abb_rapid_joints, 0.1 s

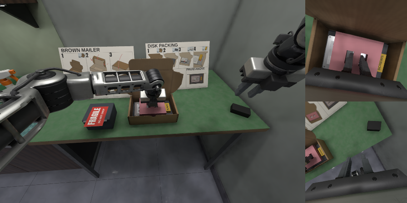R joints 70 70 -47 123 -101 106 61, 405 -319 234, 33 -9 -94, -26 -97 0, 30. L joints 83 7 -97 75 -114 76 75, 536 -12 55, 33 2 -94, 4 -100 -1, 19. Torso joints 382. Base. Camera 123 -2 461, 74 -2 -68, -3 -100 0
T_ROB_R: MoveAbsJ [70.4,69.9,-46.7,123.5,-100.5,105.7,61.3], vmax, fine, tool0;
T_ROB_R: g_MoveTo 29.7;
T_ROB_L: MoveAbsJ [83.3,7.4,-96.7,75.3,-113.6,75.8,75.1], vmax, fine, tool0;
T_ROB_L: g_MoveTo 18.9;
Set_torso [382.0];
Set_base [0.0,0.0,0.0];

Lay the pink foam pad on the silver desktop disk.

T_ROB_R: MoveAbsJ [71.1,66.5,-48.0,120.4,-103.6,105.8,56.9], vmax, fine, tool0;
T_ROB_L: MoveAbsJ [83.2,7.5,-96.7,75.2,-113.6,75.7,74.8], vmax, fine, tool0;
T_ROB_L: g_MoveTo 41.9;
Set_base [0.2,0.0,0.0];
